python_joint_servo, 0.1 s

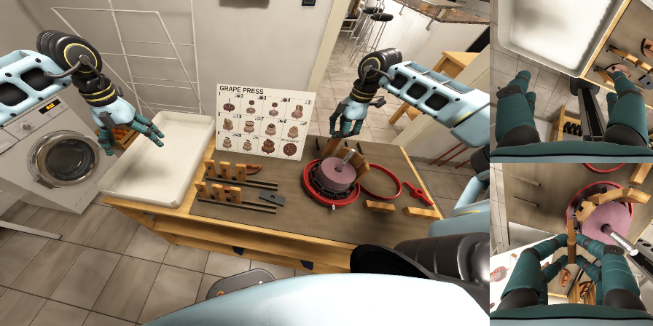R joints 98 75 -93 88 -88 95 20, 473 -452 1071, -1 0 -100, -99 13 1, 6, tips 19 -11 130, 19 12 131, -19 12 130, -19 -10 130. L joints 102 40 -90 84 -82 98 -46, 530 201 1129, 0 0 -100, 0 -100 0, 112, tips 19 66 131, 19 -66 131, -19 -66 131, -19 66 131. Torso joints 768. Base. Camera 128 -20 1462, 60 -15 -79, -25 -97 0
right.servo_j([1.706, 1.305, -1.623, 1.536, -1.538, 1.653, 0.357])
right.gripper.move(0.006)
right.move_thumb(0.019, -0.011, 0.130)
right.move_index(0.019, 0.012, 0.131)
right.move_middle(-0.019, 0.012, 0.130)
right.move_ring(-0.019, -0.010, 0.130)
left.servo_j([1.779, 0.706, -1.576, 1.471, -1.425, 1.715, -0.796])
left.gripper.move(0.112)
left.move_thumb(0.019, 0.066, 0.131)
left.move_index(0.019, -0.066, 0.131)
left.move_middle(-0.019, -0.066, 0.131)
left.move_ring(-0.019, 0.066, 0.131)
torso.move(0.768)
base.move(0.000, 0.000, 0.000)

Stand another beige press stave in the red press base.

right.servo_j([1.664, 1.342, -1.639, 1.593, -1.539, 1.610, 0.384])
right.gripper.move(0.000)
right.move_thumb(0.019, 0.001, 0.125)
right.move_index(0.019, -0.007, 0.121)
right.move_middle(-0.019, -0.006, 0.122)
right.move_ring(-0.019, 0.007, 0.122)
left.servo_j([1.779, 0.706, -1.576, 1.470, -1.426, 1.715, -0.796])
